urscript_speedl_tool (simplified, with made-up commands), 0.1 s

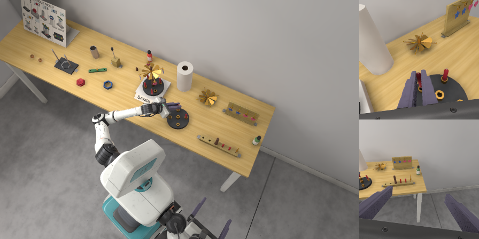R 181 1238 121, 51 53 68, 76 10 -64, 128. L 22 1548 794, 70 60 40, 50 0 -87, 11. Base. Camera 1642, 2 91 41, 100 -2 0

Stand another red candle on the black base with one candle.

right: speedl(in_tool([0.000, 0.000, 0.000, 0.00, 0.00, 0.00]), a=5)
right: rq_move(0)
left: speedl(in_tool([-0.041, 0.000, 0.028, 0.00, 0.00, 0.00]), a=5)
left: rq_move(242)
set_base([0.000, 0.000, 0.00])
